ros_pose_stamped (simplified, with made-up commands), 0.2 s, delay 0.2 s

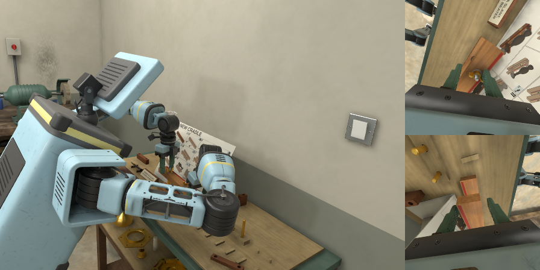R 489 -155 891, 0 30 -95, -100 2 0, 63. L 493 75 916, -1 -1 -100, 96 28 -1, 46. Base. Camera -177 -1003 1487, 59 75 -30, 79 -60 7
right_pose: {position: {x: 0.4885, y: -0.1551, z: 0.8911}, orientation: {x: -0.692, y: 0.706, z: 0.109, w: 0.109}}
right_gripper: {position: 0.0625}
left_pose: {position: {x: 0.4926, y: 0.0751, z: 0.9157}, orientation: {x: -0.602, y: -0.799, z: 0.008, w: 0.000}}
left_gripper: {position: 0.0459}
base: {forward: 0.0000, left: 0.0000, turn_left: 0.000}

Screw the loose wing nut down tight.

right_pose: {position: {x: 0.4885, y: -0.1560, z: 0.8902}, orientation: {x: -0.692, y: 0.706, z: 0.109, w: 0.109}}
left_pose: {position: {x: 0.4923, y: 0.0771, z: 0.9177}, orientation: {x: -0.601, y: -0.799, z: 0.009, w: -0.001}}
left_gripper: {position: 0.0460}
